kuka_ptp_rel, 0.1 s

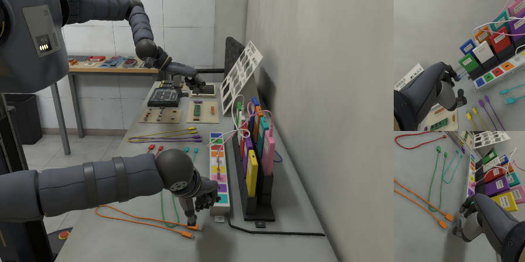R joints 26 44 -36 89 77 -61 -64, 521 -237 777, 17 -4 -99, 22 97 0, 9, tips 17 30 106, 18 64 108, 6 43 74, -10 40 66, -21 39 60. L joints 82 64 -112 133 8 -66 96, 487 225 912, 29 0 -96, -96 0 -29, 12, tips 18 -28 106, 17 -66 108, 6 -43 74, -10 -40 66, -21 -39 60. Torso joints 705. Base. Camera 536 -781 1265, -3 90 -44, 100 4 1

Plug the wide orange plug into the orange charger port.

R: PTP_REL {A1 -0.46, A2 -0.70, A3 -0.21, A4 -1.35, A5 -0.12, A6 0.83, A7 -1.22}
R: GRIP(9.1)
L: GRIP(11.9)
